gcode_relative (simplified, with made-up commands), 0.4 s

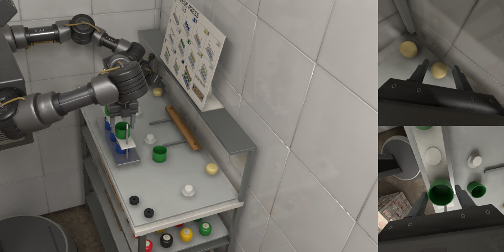R 466 -172 145, 0 0 -100, 100 -7 0, 66. L 779 166 75, 62 29 -73, 43 -90 0, 59. Base. Camera -50 -1458 1219, 43 67 -60, 88 -47 9

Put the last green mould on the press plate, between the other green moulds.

T1 G91 G1 X5.8 Y-1.7 Z30.5
